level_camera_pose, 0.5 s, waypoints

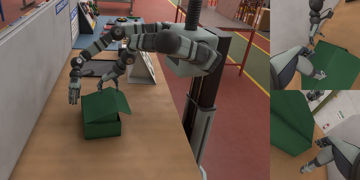R -261 682 1063, 2 97 -25, 2 -25 -97, 81, tips 12 -10 103, 18 89 104, 4 90 105, -10 90 102. L -87 586 1019, 8 100 1, 100 -8 0, 65, tips 13 -1 105, 17 -79 105, 4 -78 105, -11 -79 102. Base. Camera 747, 3 49 87, 100 -7 0
R435670516502597475502475403081t500500500i500500500m500500500r500500500 L478647505508600501600492500065t500500500i500500500m500500500r500500500 B500500500

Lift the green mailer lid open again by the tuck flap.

R438675514502597475502475403081 L475642511511599501599489505065t499500500i500500501 B500499500
